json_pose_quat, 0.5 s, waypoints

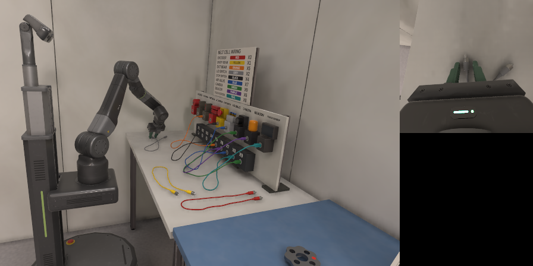R 452 411 837, -11 54 -83, 98 20 0, 30. Base. Camera 71 -1287 1328, 39 89 -25, 92 -38 7
{"arm": {"position": [0.452, 0.411, 0.837], "rotation": [0.224, -0.605, -0.741, -0.183], "gripper": 0.030}, "base": [0.000, 0.000, 0.000]}

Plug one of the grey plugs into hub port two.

{"arm": {"position": [0.453, 0.411, 0.844], "rotation": [0.225, -0.607, -0.740, -0.185], "gripper": 0.000}}
